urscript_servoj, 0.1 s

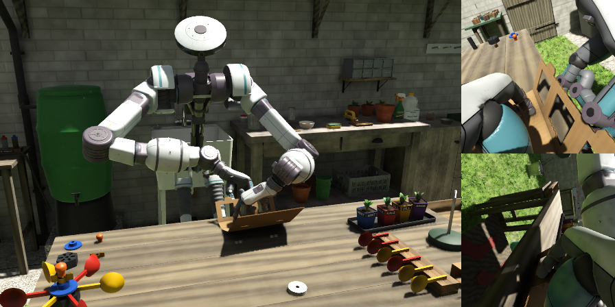R joints 87 39 -99 125 10 -44 7, 581 77 876, 71 5 -71, -5 100 2, 37, tips 22 19 153, 23 97 155, 8 54 93. L joints 63 32 -45 89 86 -85 -43, 644 78 845, -26 -2 -97, -4 100 -1, 69, tips 21 3 153, 21 -119 154, 9 -54 93. Torso joints 489. Base. Camera 1944 -346 1502, -93 25 -28, 26 97 -1
servoj([1.5262, 0.6764, -1.7323, 2.1771, 0.1823, -0.7725, 0.1204]) # right
rq_move(176) # right
set_thumb([0.022, 0.019, 0.153]) # right
set_index([0.023, 0.097, 0.155]) # right
set_middle([0.008, 0.054, 0.093]) # right
servoj([1.0964, 0.5506, -0.7776, 1.5589, 1.5021, -1.4904, -0.7574]) # left
rq_move(106) # left
set_thumb([0.021, 0.003, 0.153]) # left
set_index([0.021, -0.119, 0.154]) # left
set_middle([0.009, -0.054, 0.093]) # left
set_torso([0.489])
set_base([0.000, 0.000, 0.0000])

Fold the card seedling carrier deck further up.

servoj([1.5698, 0.6700, -1.7241, 2.1404, 0.2441, -0.7419, 0.1004]) # right
rq_move(175) # right
set_thumb([0.021, 0.018, 0.153]) # right
set_index([0.021, 0.098, 0.155]) # right
set_middle([0.009, 0.054, 0.093]) # right
servoj([1.0825, 0.5511, -0.7768, 1.5516, 1.5022, -1.4784, -0.7716]) # left
rq_move(139) # left
set_thumb([0.022, -0.001, 0.154]) # left
set_index([0.021, -0.117, 0.155]) # left
set_torso([0.488])
